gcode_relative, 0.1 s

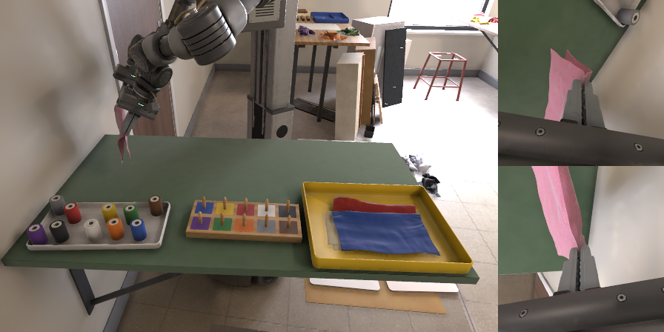R 498 -59 181, 55 5 -83, 83 -14 54, 2. L 538 178 183, 52 -14 -84, 83 -15 54, 2. Base. Camera 683 1149 664, -43 -71 -55, -86 51 1

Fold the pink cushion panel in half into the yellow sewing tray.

T1 G91 G1 X0.0 Y0.0 Z0.0 A0.0 B0.0 C0.0 S0.8
T2 G91 G1 X0.0 Y0.0 Z0.0 A0.0 B0.0 C0.0 S0.0
M100 (base) -3.4 0.0 1.0
